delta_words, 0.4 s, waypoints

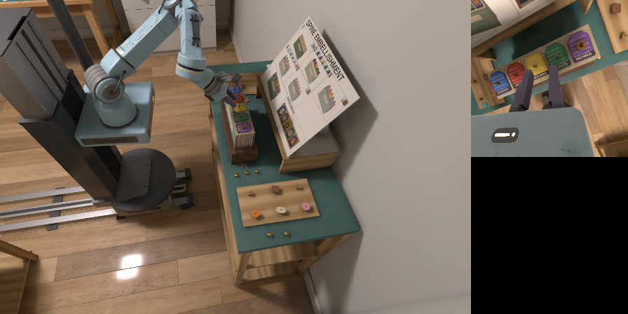R 16 654 658, 68 74 -4, -6 -1 -100, 26. Base. Camera 1670, 3 83 55, 100 -4 0

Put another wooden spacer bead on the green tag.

R left 56 down 24 away 130 tipnear 1 cw 9 tipright 5 B500500500
